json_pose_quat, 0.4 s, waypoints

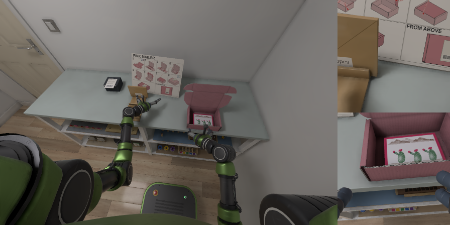R 466 -131 916, 76 0 -64, 1 -100 0, 99, tips 0 -59 145, 12 57 147, -12 57 147. L 725 240 876, 95 -1 -32, 0 -100 2, 126, tips 0 88 137, 12 -87 138, -12 -87 139. Base. Head 7 54. Camera 104 9 1586, 58 7 -81, 12 -99 0
{"right": {"position": [0.466, -0.131, 0.916], "rotation": [0.001, -0.907, -0.002, -0.421], "gripper": 0.099, "thumb": [0.000, -0.059, 0.145], "index": [0.012, 0.057, 0.147], "middle": [-0.012, 0.057, 0.147]}, "left": {"position": [0.725, 0.240, 0.876], "rotation": [0.008, 0.813, 0.004, 0.582], "gripper": 0.126, "thumb": [0.000, 0.088, 0.137], "index": [0.012, -0.087, 0.138], "middle": [-0.012, -0.087, 0.139]}, "base": [0.000, 0.000, 0.000], "head": [0.121, 0.948]}

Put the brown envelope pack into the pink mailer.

{"right": {"rotation": [0.001, -0.906, -0.003, -0.423], "index": [0.012, 0.058, 0.147]}, "left": {"position": [0.757, 0.341, 0.870], "rotation": [-0.002, 0.718, 0.001, 0.696], "middle": [-0.012, -0.087, 0.138]}, "head": [0.118, 0.948]}
